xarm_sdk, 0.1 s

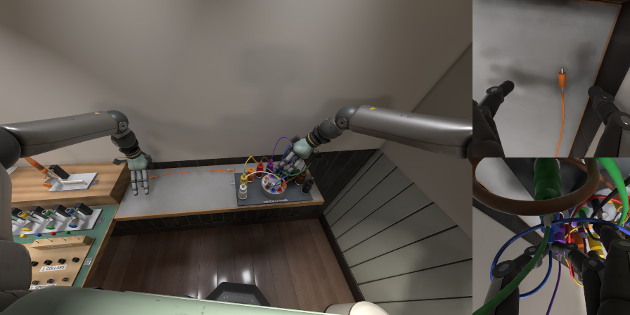R 650 -168 977, 11 51 -85, -98 22 0, 0, tips 0 -11 144, 23 63 150, 0 7 146, -23 61 151. L 568 466 895, 1 -1 -100, 98 19 1, 102, tips 0 61 145, 23 -102 129, 0 -58 146, -23 -102 129. Base. Camera 132 8 1514, 69 6 -72, 8 -100 0
right.set_servo_cartesian([650.4, -167.5, 977.4, 180.0, 31.6, -102.5])
right.set_gripper_position(1)
right.move_thumb(0.0, -10.8, 144.5)
right.move_index(23.0, 62.9, 149.9)
right.move_middle(0.0, 7.1, 145.8)
right.move_ring(-23.0, 60.7, 150.6)
left.set_servo_cartesian([568.2, 466.1, 894.7, 179.7, 0.4, 101.0])
left.set_gripper_position(685)
left.move_thumb(0.0, 60.8, 145.0)
left.move_index(23.0, -102.5, 128.9)
left.move_middle(0.0, -58.5, 146.5)
left.move_ring(-23.0, -102.4, 129.4)
base.move(0.0, 0.0, 0.0)

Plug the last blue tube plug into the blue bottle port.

right.set_servo_cartesian([649.3, -168.7, 956.0, 179.9, 31.1, -102.7])
right.set_gripper_position(0)
right.move_thumb(0.0, 7.2, 135.5)
right.move_index(23.0, 57.7, 150.8)
right.move_middle(0.0, -24.6, 126.4)
right.move_ring(-23.0, 56.7, 150.6)
left.set_servo_cartesian([569.8, 465.8, 894.1, 179.8, 0.3, 101.0])
left.set_gripper_position(688)
left.move_index(23.0, -102.3, 129.0)
left.move_middle(0.0, -58.8, 146.4)
left.move_ring(-23.0, -101.5, 130.0)
base.move(0.1, 0.0, 0.0)
